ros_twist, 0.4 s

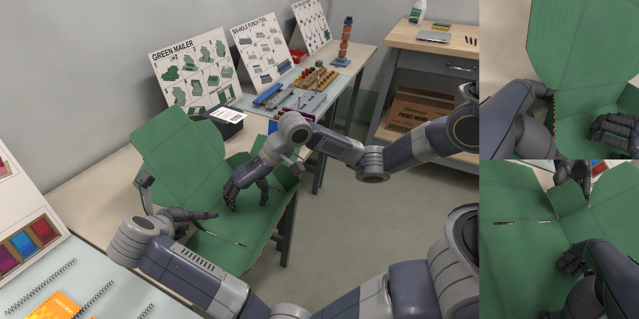R 505 -18 817, 0 -1 -100, 71 70 0, 63, tips 15 8 124, 20 87 125, 4 84 125, -12 86 121, -27 88 109. L 567 113 860, -35 -85 -39, -85 12 51, 96, tips 15 12 123, 23 -107 124, 6 -106 125, -10 -40 66, -21 -39 60. Base. Camera 211 514 1402, 42 -69 -59, -86 -52 0

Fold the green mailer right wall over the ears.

right_twist: {linear: {x: 0.000, y: 0.000, z: 0.000}, angular: {x: 0.00, y: 0.00, z: 0.00}}
right_gripper: {position: 0.066}
right_thumb: {thumb_x: 0.000, thumb_y: 0.001, thumb_z: 0.003}
right_index: {index_x: 0.000, index_y: -0.003, index_z: 0.002}
right_middle: {middle_x: -0.001, middle_y: 0.003, middle_z: -0.002}
right_ring: {ring_x: 0.000, ring_y: 0.000, ring_z: 0.000}
right_little: {little_x: 0.000, little_y: 0.000, little_z: 0.000}
left_twist: {linear: {x: -0.053, y: -0.003, z: -0.015}, angular: {x: 0.05, y: -0.63, z: -0.01}}
left_gripper: {position: 0.096}
left_thumb: {thumb_x: 0.000, thumb_y: 0.000, thumb_z: 0.000}
left_index: {index_x: 0.000, index_y: 0.000, index_z: 0.000}
left_middle: {middle_x: 0.000, middle_y: 0.000, middle_z: 0.000}
left_ring: {ring_x: 0.000, ring_y: 0.000, ring_z: 0.000}
left_little: {little_x: 0.000, little_y: 0.000, little_z: 0.000}
cmd_vel: {linear: {x: 0.000, y: 0.000}, angular: {z: 0.000}}
